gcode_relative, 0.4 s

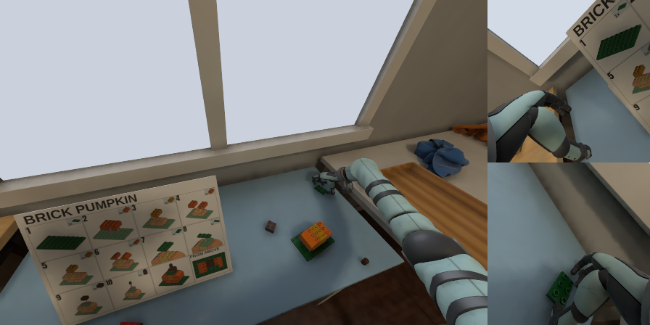R 671 -357 9, 0 0 -100, 81 59 0, 37, tips 13 6 95, 13 73 95, 5 37 63. L 240 518 186, -1 0 -100, -87 -50 1, 60, tips 12 -3 104, 17 -76 105, 4 -76 105. Base. Head -1 28. Camera 193 -1 567, 77 -1 -64, -1 -100 0

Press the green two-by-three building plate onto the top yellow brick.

T1 G91 G1 X-0.7 Y0.2 Z-5.6
T2 G91 G1 X0.0 Y0.0 Z0.0 A0.0 B0.0 C0.0 S60.3
